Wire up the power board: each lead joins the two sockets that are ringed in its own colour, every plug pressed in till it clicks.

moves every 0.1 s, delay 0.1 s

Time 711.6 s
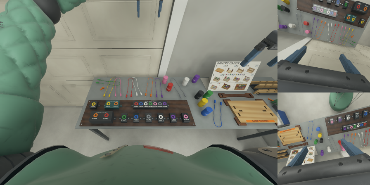C554 R630567336500600500400500500110e685499222 L517549428500600500400500500110e410522364 E500554

hold
hold
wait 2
R500500498500498500500
R502503499501496500500
R504507501502494500500
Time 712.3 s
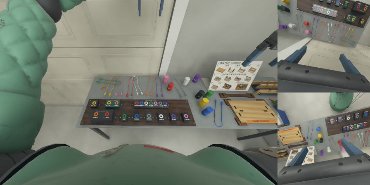C554 R631568336500600500400500498110e686499221 L517549428500600500400500500110e410522364 E500554

R506509501502491499500e508519509
R508513502502488499500e510524508
R509516503502486499500e510526509
R510519504503484499500e510528508
R509522505503481498500e511531510
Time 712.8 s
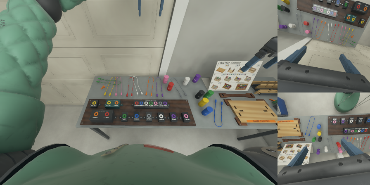C554 R636576338500600504403501476110e688507221 L518549428500600500400500500110e410522364 E500554

R508524506503479497500e511534512
R507526508503477497500e511537513
R506528509503475497500e511539514
R504531511503473496500e511541516
R502531512503471495500e510540517
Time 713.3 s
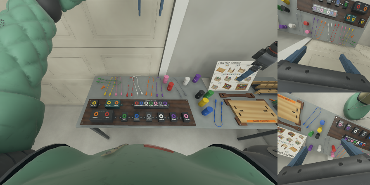C554 R640592344502599510422508437110e693522224 L517549428500600500400500500110e410522364 E500554

R499533513503469494500e508540521
R496532515503468494500e507541523
R493534516503467493500e506542525
R490531517503467492500e504536527
R488530518503466491500e504534528
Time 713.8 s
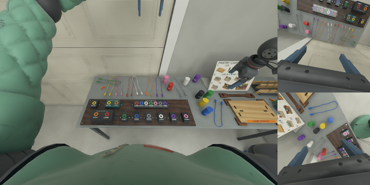C554 R639608351505599516466517407110e695536230 L517549428500600500400500500110e410522364 E500554

R486529518503466491500e502532528
R484526518503466490500
R482525518502466489500
R482522518502467489500
R481520518502468489500e498523531
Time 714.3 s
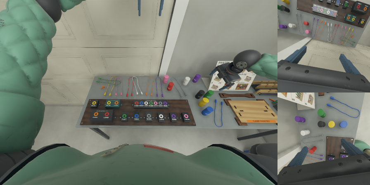C554 R631623361509596525530521407110e696549242 L517549428500600500400500500110e410522364 E500554

R481517516502470489500e497517531
R481514516502472489500e496513531
R480514515502471489500e495513530
R480511515502472489500e495511529
R485509511501478490500e495509525
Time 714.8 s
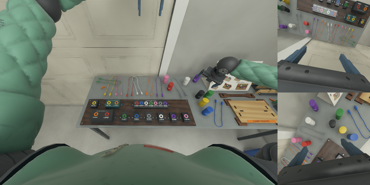C554 R622633370512593533576513436110e694557255 L517549427500600500400500500110e410522364 E500554

R487507509501481491500e495506523
R488505507501484493500
R490503505501488494500
R492502503501491495500
R495500502500494497500
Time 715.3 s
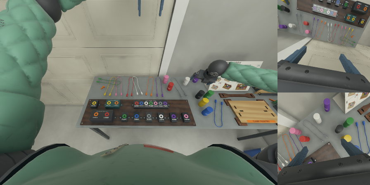C554 R616637375515591539593501463110e693560263 L518549427500600500400500500110e410522364 E500554

R497499501
hold
hold
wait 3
R498497497
hold
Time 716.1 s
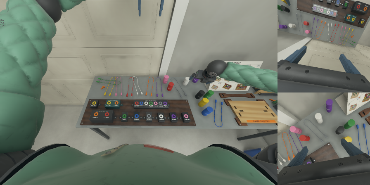C554 R615637376515591539594500465110e692560264 L518549427500600500400500500110e410522364 E500554

R498497498
hold
hold
R505500497501500500460
R513502495502500499460
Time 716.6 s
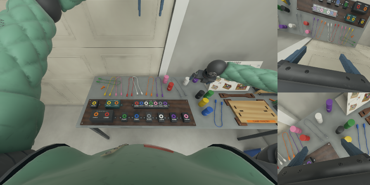C554 R615636375515591539594500465110e692560264 L518549427500600500400500500110e410522364 E500554

R525508492503500498460
R534514490504500498460 L499498497
R542518488505500499460
R546519486506500498463
R549519486506500498500
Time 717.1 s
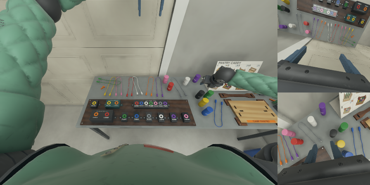C554 R635645370517587546594500465027e695555247 L518549427500600500400500500110e410522364 E500554

R549518486505500498500
R550517486505500498500
R550516486505500498500
R549516486505500498500e501494482
R550517485505500498500e500496484
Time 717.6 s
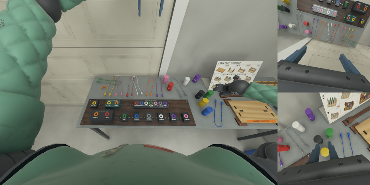C554 R661655364520582554594500465027e696548232 L517549427500600500400500500110e410522364 E500554

R549519486506500498500e500498489
R547521487506500498500e501500494
R544526487505500498500
R540529488505500497500
R538536489505500497500
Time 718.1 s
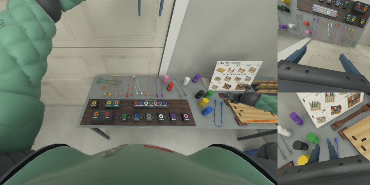C554 R684666358522576561594500465027e695547227 L517549428500600500400500500110e410522365 E500554

R532538491505500498500
R522540493504500499500
R511536495503500499500
R503529497502500499500
R500519498
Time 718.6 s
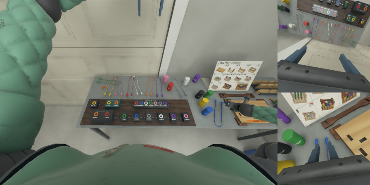C554 R696687355524571566594501466027e695552233 L517549428500600500400500500110e410522364 E500554

R499509499501501499500
hold
hold
hold
hold
hold
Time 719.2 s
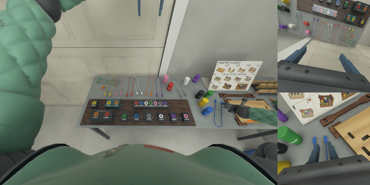C554 R696691355525570567594500465027e696554237 L517549428500600500400500500110e410522364 E500554

R499498500
hold
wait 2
R502502503500501500500
R505507508500503500500
R507511512500505500500
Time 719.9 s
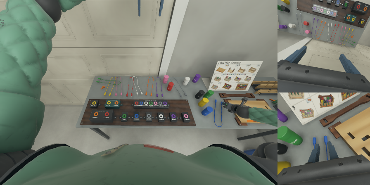C554 R697691356525570566593500465027e696555238 L517549428500600500400500500110e410522364 E500554

R509512512500506500500
R508512512500505500500
R506510509500504499500
R503508506
R502506503
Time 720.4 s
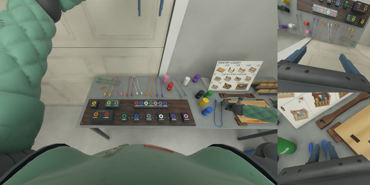C554 R701699362531570564590500456027e694561247 L517549427500600500400500500110e409522364 E500554

R501502501
hold
hold
R499499499
R499501499
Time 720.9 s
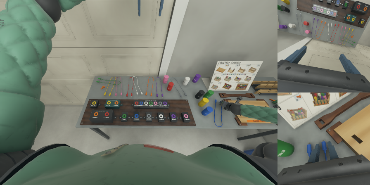C554 R702700363531570564590500456027e694562248 L517549427500600500400500500110e410522364 E500554

R499502499
R499503499
R500503499
R500503499
R499503499
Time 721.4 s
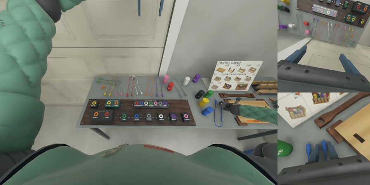C554 R702703364531570564590500456027e694563250 L517549427500600500400500500110e410522364 E500554

R499503498
R499498499
hold
hold
hold
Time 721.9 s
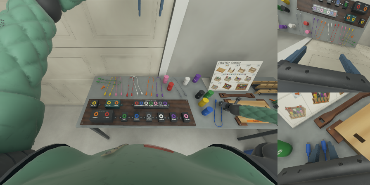C554 R702703364531570564590500456027e694563250 L517549428500600500400500500110e410522364 E500554

hold
hold
R499498498499500500473
hold
hold
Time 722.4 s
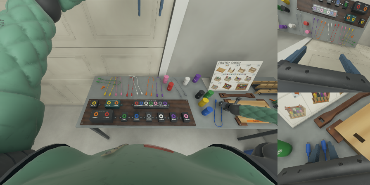C554 R702703363531571563590500456017e694563250 L517549427500600500400500500110e410522364 E500554

hold
R499494499
R499486499499501501500
R499474499498501501500
R499462498498501501500
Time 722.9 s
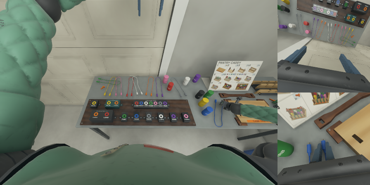C554 R701699363531572562590500455013e694562248 L517549427500600500400500500110e409522364 E500554

R497454497497501502500
R496447495496501503500
R495445493495501503500
R494445492495501503500
R494444492495501503500
